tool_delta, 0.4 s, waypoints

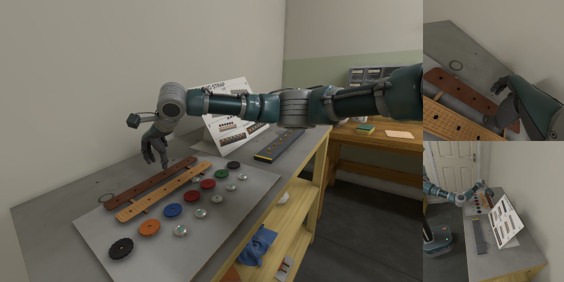R -194 274 540, -1 100 0, -76 -1 65, 56, tips 15 12 125, 24 82 125, 6 82 125, -10 40 66, -22 39 60. Base. Camera 352, -3 37 93, 100 9 0

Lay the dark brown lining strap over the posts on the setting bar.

R508507524499500500501t500500500i500499500m500500500r500500500l501500500 B500500500
